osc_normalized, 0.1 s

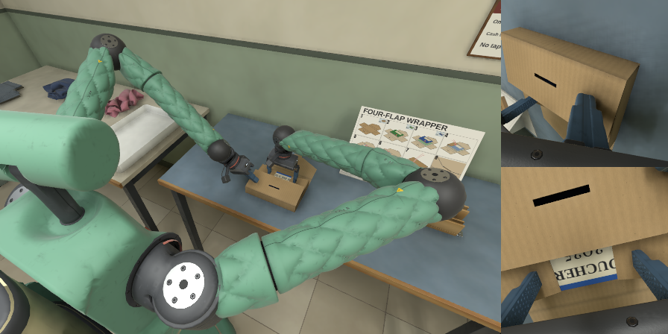R 688 -201 42, 1 0 -100, 6 100 0, 108. L 603 -114 62, 26 -57 -78, 23 82 -52, 0. Base. Camera -29 -444 830, 63 35 -70, 45 -89 -4

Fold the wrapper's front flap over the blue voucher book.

[0.000, 0.000, 0.000, 0.000, 0.000, 0.000, -0.97, -0.001, 0.007, -0.017, 0.000, 0.000, 0.000, 1.00, 0.000, 0.001, 0.001]
